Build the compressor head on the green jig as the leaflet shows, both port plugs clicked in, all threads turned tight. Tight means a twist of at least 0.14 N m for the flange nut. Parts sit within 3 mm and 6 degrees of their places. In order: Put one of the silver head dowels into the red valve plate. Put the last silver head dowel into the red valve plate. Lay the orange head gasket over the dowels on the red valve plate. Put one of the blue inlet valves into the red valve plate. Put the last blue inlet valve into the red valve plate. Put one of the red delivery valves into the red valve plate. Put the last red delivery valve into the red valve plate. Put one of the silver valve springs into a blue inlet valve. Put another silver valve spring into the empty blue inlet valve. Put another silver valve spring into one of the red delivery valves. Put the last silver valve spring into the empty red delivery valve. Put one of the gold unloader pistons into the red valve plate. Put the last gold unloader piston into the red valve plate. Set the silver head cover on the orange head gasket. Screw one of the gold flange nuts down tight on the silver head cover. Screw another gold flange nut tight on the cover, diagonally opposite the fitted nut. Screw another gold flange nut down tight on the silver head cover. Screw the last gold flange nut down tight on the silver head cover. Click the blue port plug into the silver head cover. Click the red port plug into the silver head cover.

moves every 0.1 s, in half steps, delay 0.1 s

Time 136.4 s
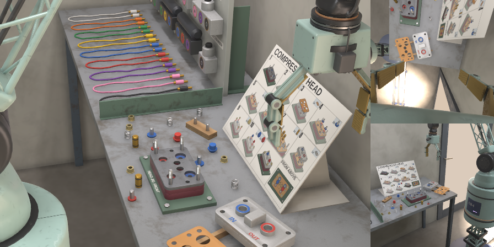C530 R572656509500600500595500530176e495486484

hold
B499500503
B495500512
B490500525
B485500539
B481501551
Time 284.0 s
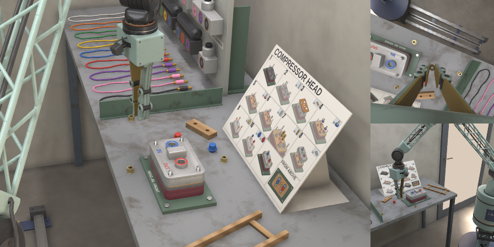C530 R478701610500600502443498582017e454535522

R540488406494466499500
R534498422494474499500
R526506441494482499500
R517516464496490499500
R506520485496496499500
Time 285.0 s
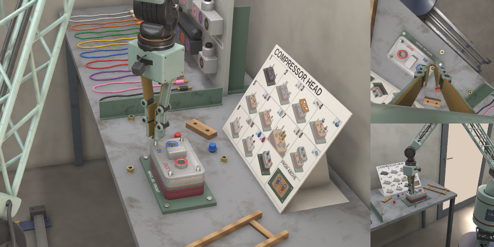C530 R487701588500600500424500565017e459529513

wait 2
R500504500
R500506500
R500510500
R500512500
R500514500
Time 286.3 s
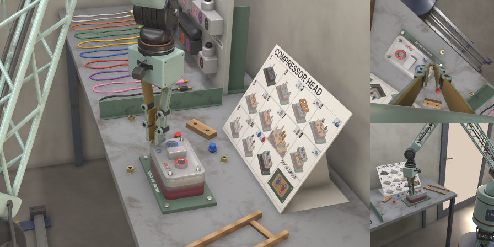C530 R487704588500600500424500565017e460531515

R500500500500568500500
R500500500500586500500
R500500500500586500500
R500500500500586500500
R500500500500584500500
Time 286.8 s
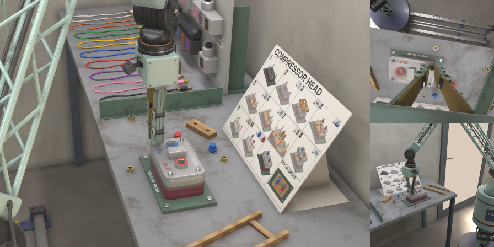C530 R487704588500600500484500599017e460531515

R500500500500584500500
R500500500500584500500
R500500500500584500500
R500500500500584500500
R500500500500584500500
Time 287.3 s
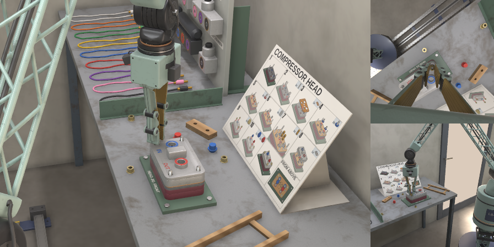C530 R487704588500600500557500582017e460531515

R500500500500586500500
R500500500500586500500
R500500500500584500500
R500500500500584500500
R500500500500584500500
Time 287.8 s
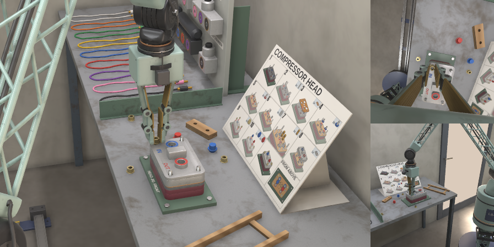C530 R487704588500600500598500520017e460531515

R500500500500584500500
R500500500500584500500
R500500500500584500500
R500500500500586500500
R500500500500586500500
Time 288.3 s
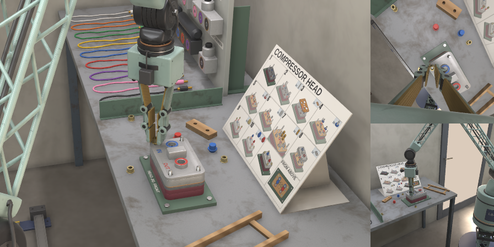C530 R487704588500600500584500446017e460531515

R500500500500584500500
R500500500500584500500
R500500500500584500500
R500500500500584500500
R500500500500586500500
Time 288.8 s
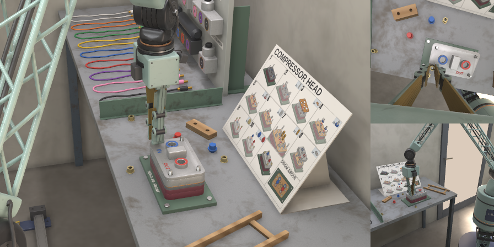C530 R487704588500600500522500403017e460531515

R500500500500586500500
R500500500500584500500
R500500500500584500500
R500500500502586500500
R500500500502584500500
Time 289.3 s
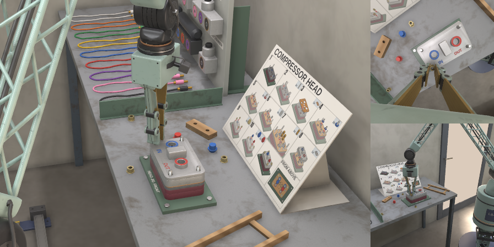C530 R487704588500600500448500415017e460531515

R500500500500584500500
R500500500498586500500
R500500500500582500500
R500500500502562500500
R500500500500540500508
